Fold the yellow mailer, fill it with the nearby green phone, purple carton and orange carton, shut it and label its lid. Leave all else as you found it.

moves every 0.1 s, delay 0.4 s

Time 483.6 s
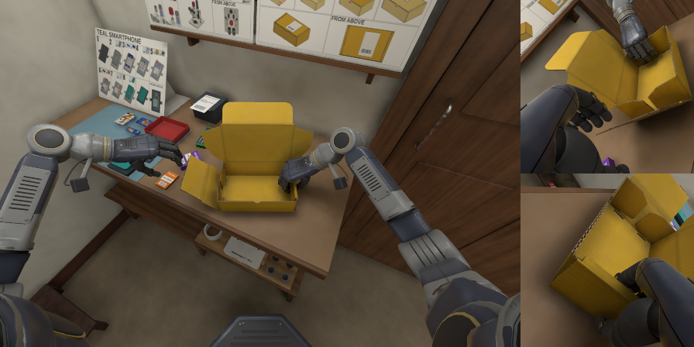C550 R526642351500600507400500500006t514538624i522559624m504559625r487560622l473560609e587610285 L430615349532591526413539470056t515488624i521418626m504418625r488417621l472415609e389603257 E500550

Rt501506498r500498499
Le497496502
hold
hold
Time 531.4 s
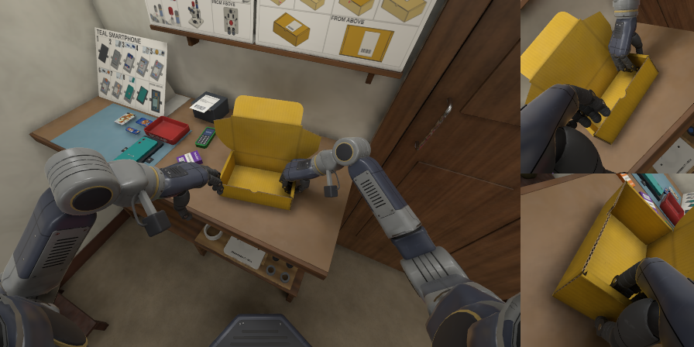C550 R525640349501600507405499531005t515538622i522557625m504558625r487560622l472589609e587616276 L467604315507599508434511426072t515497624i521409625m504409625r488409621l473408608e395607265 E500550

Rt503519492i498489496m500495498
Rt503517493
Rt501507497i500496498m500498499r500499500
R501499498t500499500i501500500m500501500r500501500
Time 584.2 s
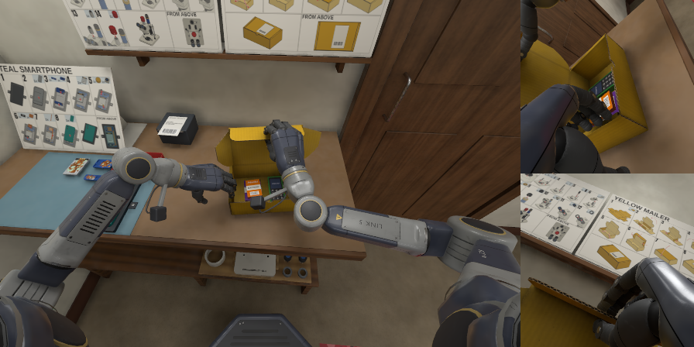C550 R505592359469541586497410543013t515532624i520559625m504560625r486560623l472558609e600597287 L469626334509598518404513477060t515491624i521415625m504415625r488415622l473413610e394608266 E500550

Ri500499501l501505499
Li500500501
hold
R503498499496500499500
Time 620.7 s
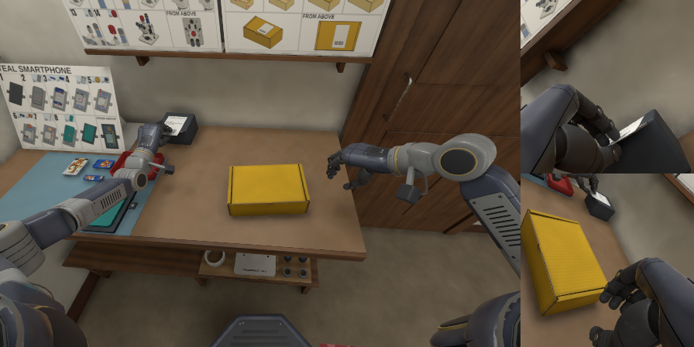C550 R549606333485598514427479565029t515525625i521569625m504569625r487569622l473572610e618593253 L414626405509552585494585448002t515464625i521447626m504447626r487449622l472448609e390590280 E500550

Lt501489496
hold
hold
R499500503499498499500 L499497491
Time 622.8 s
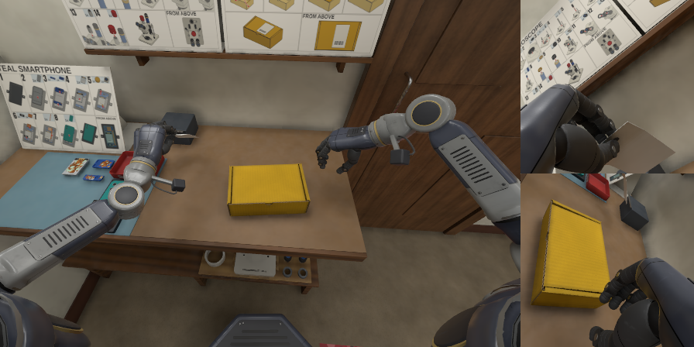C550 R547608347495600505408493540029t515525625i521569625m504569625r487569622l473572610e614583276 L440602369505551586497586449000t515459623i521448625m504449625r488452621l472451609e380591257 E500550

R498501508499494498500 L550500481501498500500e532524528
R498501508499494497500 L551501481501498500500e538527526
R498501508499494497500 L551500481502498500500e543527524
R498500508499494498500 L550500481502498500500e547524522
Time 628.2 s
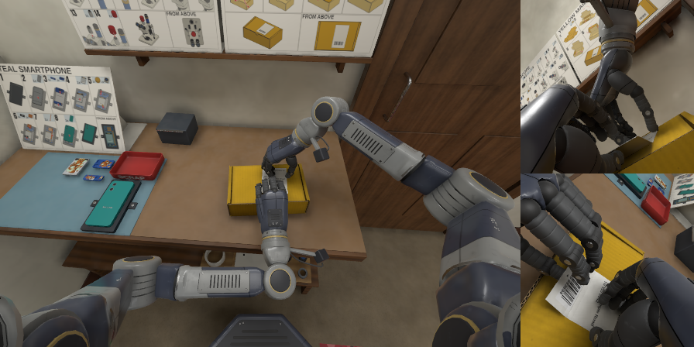C550 R514625353507600500400507504028t515524625i521567625m504569625r487570622l473572610e591582302 L509622337496546589502589454019t515473625i521439625m504439625r487438622l473436609e433624279 E500550

Ri499506501 Lt500493498
Rm500504502 Lt500493497
Ri498504501 Lt500496498
L500500499t500501500
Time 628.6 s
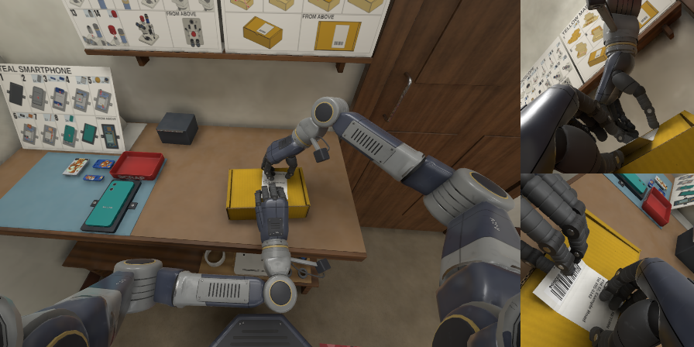C550 R514625352506600499400507503031t515524625i522572625m504569625r487570622l473572610e591582302 L509622330495546589502589454018t515471625i521439625m504439625r487438622l473436609e434625277 E500550

Ri499503501 Lt500503501
Ri499502501 L499501498t500502501
L499501492
Ri498501501 L499501488
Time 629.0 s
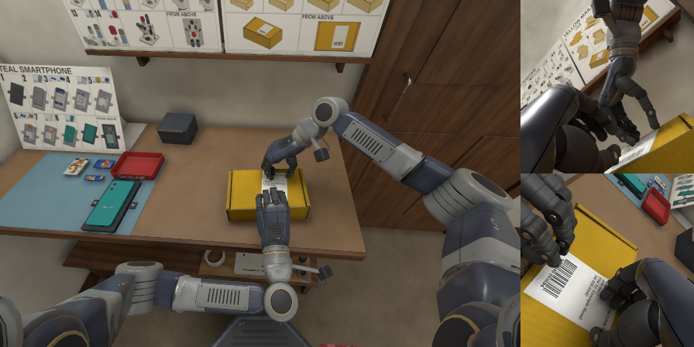C550 R514625353506600500400506504032t515524625i522573625m504570625r487570622l473572610e591582303 L510621329496546589502589454011t515465623i521439625m504439625r487438622l473436609e434625277 E500550

L499501487
Ri498501501 L499501490e500504491
Ri499500501
L500500499
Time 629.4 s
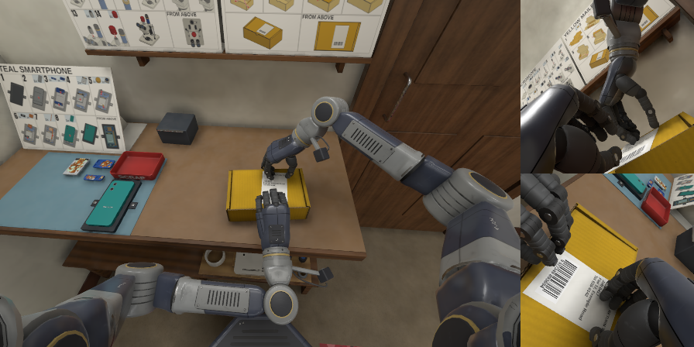C550 R514625353506600500400506504031t515524625i521572626m504569625r487570622l473572610e591582303 L510621326496546589502589454014t515467624i521439625m504439625r487438622l473436609e434626276 E500550

Ri499500500m501504501
Ri499500500
hold
Ri499499500
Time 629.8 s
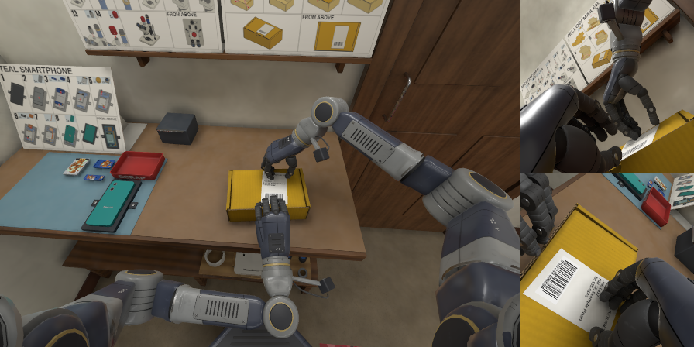C550 R514625353506600500400506503031t515524625i521571626m504569626r487570622l473572610e591582303 L510621323496546589502589454014t515467624i521439625m504439625r487438622l473436609e434627273 E500550

L500501501
hold
Ri499498500m500504501
hold
Rm499504501
L498498500499500500500
Ri499498500m499503501 L484488500494500500500
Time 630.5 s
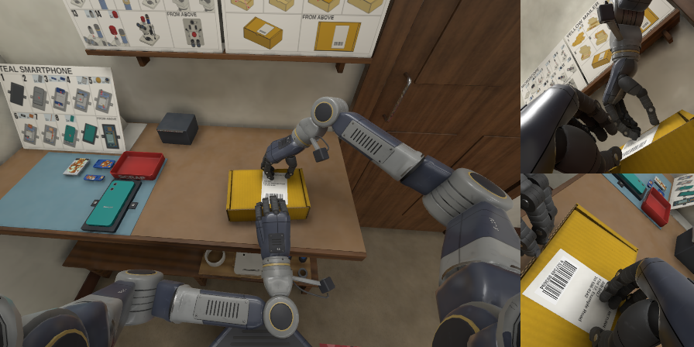C550 R514625353506600500400506504031t515524625i521571626m504570625r487570622l473572610e591582303 L510622323496546589502589454014t515467624i521439625m504439625r487438622l473436609e434627273 E500550

R504509499i499497500 L469478501490501500500e472490508
R504509489 L462474503489501499500e467485510
R505508477 L462475506489500499500t500505500i500495500m500495500r500495500l500495500e468484507
R504507469 L463478510491500500500t500514500i500487500m500487500r500487500l500487500
R503505466m501502502e513502489 L463480513493500500500t500517500i500483500m500484500r501487500l499484500
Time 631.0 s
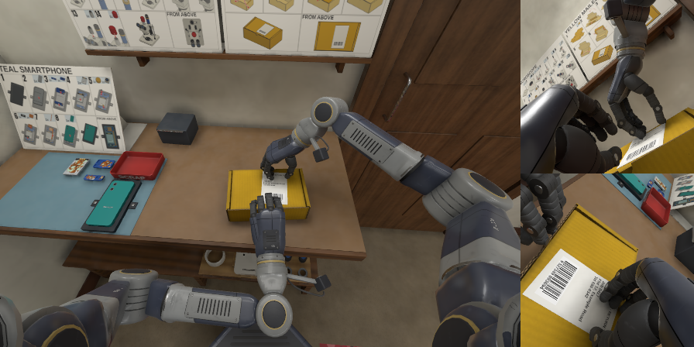C550 R513625353506600500400506504031t515524625i521570626m504570625r487570622l473572610e591582303 L503617323497553585502585447014t515467624i521439625m504439625r487438622l473436609e428625275 E500550

R502504467i501503501 L462481516493500500500t500513500m500487500r500488500l500488500
R502503472m501502502 L464483517494500500500r500493500l500494500
R501502495i501503500 L478490510m500498500
R500502519 L493496502r500498500
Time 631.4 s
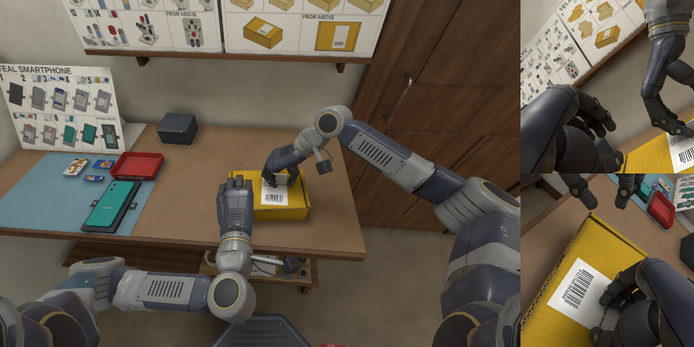C550 R514625342507600501400507504028t515524625i520566625m503570625r487570622l473572610e597583297 L486607327498565576502576435037t515479624i521427625m504427625r487427622l472424610e412617276 E500550

R500502532i501503500
R501502535e484492516
R501502534e483491516
R501502532e483494514 L500500500
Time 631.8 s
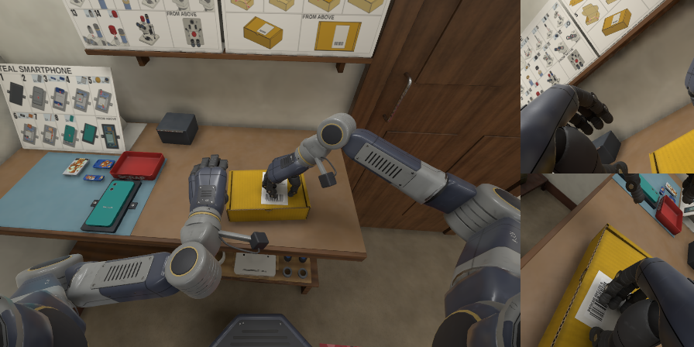C550 R514625340508600500400508504029t515524625i521569625m505569625r487570622l473572610e598584297 L476603332498569572502572431049t515485624i521421625m504421625r487421622l472418610e402611274 E500550

R501503520m499504502e488497509
hold
Ri499502501
Rm499505502
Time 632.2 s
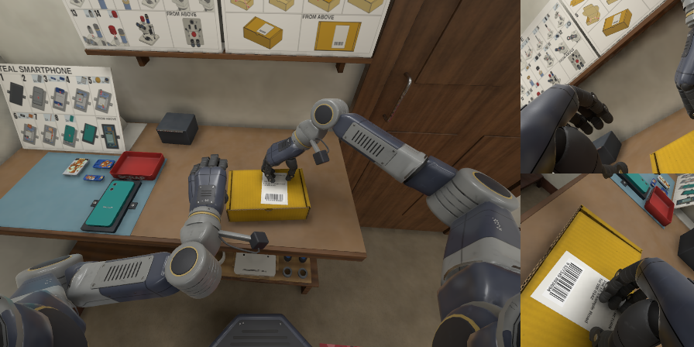C550 R514625354508600499400508504029t515524625i522569625m505568625r487570622l473572610e591581303 L476603332498569572502572431050t515486624i521421625m504421625r487420622l472418610e402611274 E500550

R503500501
R506485499500501499500i499501500
R512469496500503500500t500497500i500503500m499507501r500504500l500503500
R526466489501505501500t500488500i500511500m500510499r500512500l500511499e524488487
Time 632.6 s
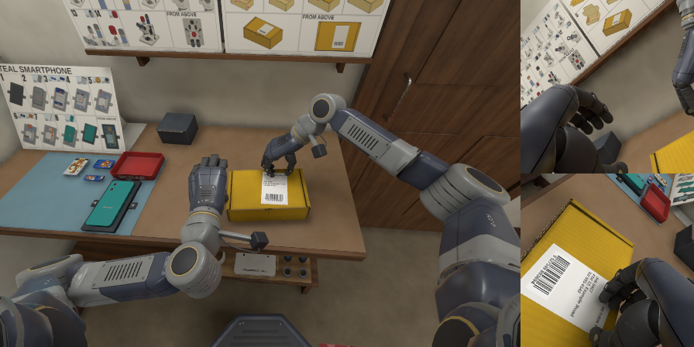C550 R514625355508600500400508504029t515524625i521569626m504568625r487570622l473572610e590581304 L476603332498569572502572431050t515486624i521421625m504421625r487420622l472418610e402611274 E500550

R539474482501507502500t500485500i500513500m501511499r500513500l500513500e534493476
R544479480500508503500m501508499r500511500e534500470
R545480481500508503500l500505500e531501468
R544481482500508502500e528499467
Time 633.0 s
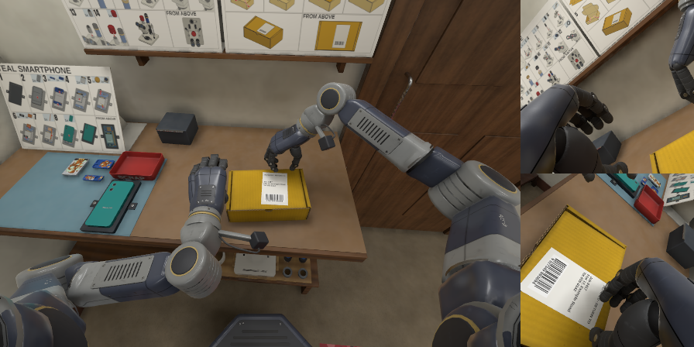C550 R518616354508600500401508507036t515523625i521572626m503575627r487572622l473574610e592578302 L476603331498569572502572431050t515486624i521421625m504421625r487420622l472418610e403611273 E500550

R543481481500508502500e525499466
R543480481500508502500e522499466
R541482482500508502500e518500468
R525489489e510499481
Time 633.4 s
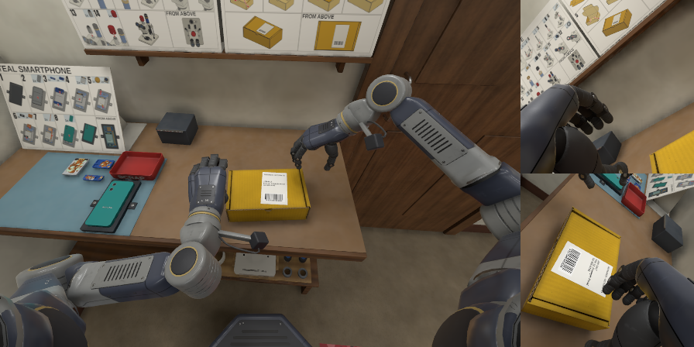C550 R540606345503600500402503521060t515509625i521584626m504585626r487585622l472586609e610576286 L476603331498569572502572431050t515486624i521421625m504421625r487420622l472418610e402611274 E500550

hold
R499500500499500500500
hold
hold
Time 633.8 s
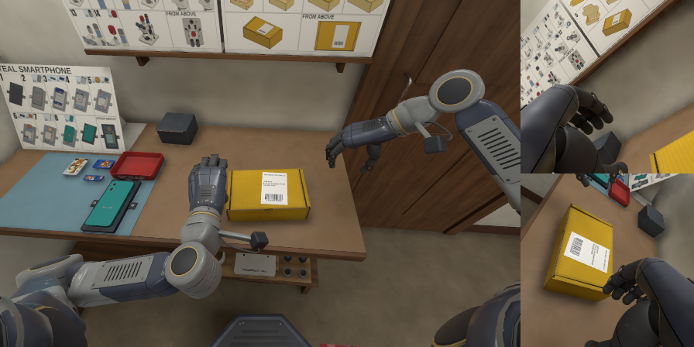C550 R556598339500600501405500531060t515509625i521584626m504585626r487585622l472587609e618576273 L476603332498569572502572431050t515486624i521421625m504421625r487420622l472418610e402611274 E500550

hold
hold
hold
hold
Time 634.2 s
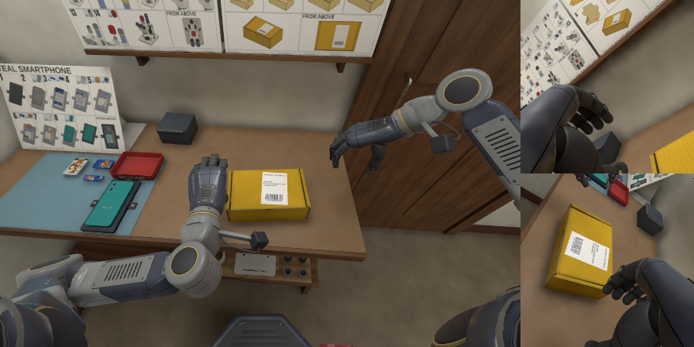C550 R556599339500600500405500531060t515509625i521584626m504585626r487585622l472587609e618576273 L476603331498569572502572431050t515486624i521421625m504421625r487420622l472418610e402611274 E500550

hold
hold
hold
hold
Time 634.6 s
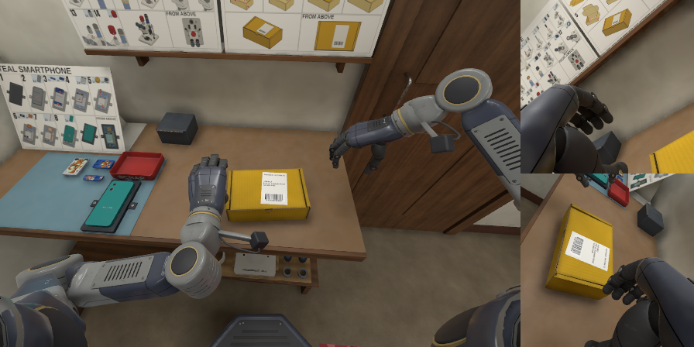C550 R556599339500600500405500531060t515509625i521584626m504585626r487585622l472587609e618576273 L476603331498569572502572431050t515486624i521421625m504421625r487420622l472418610e402611274 E500550

hold
hold
hold
hold
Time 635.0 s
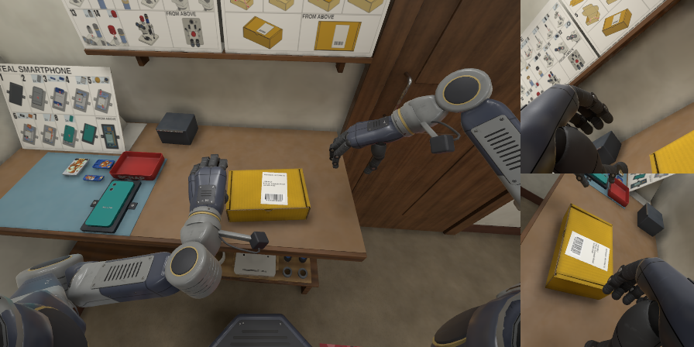C550 R556599339500600500405500531060t515509625i521584626m504585626r487585622l472587609e618576273 L476603331498569572502572431050t515486624i521421625m504421625r487420622l472418610e402611274 E500550

done
